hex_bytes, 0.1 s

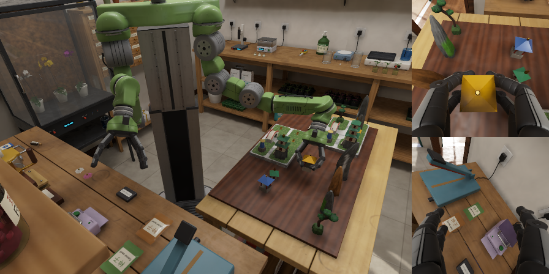R -292 493 620, -4 71 -70, -88 -36 -31, 126, tips 18 -74 147, 18 74 147, -18 74 147, -18 -74 147. L 379 696 816, -33 77 -55, -85 1 52, 18, tips 18 16 145, 18 -18 145, -18 -25 146, -18 21 146. Base. Camera 793, -3 55 84, 100 5 0

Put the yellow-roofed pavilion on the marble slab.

80080080080080080000080080080080080080080080080080080080076B7B47207F67FF80FFA4800800800800800800800800800800800800800800800
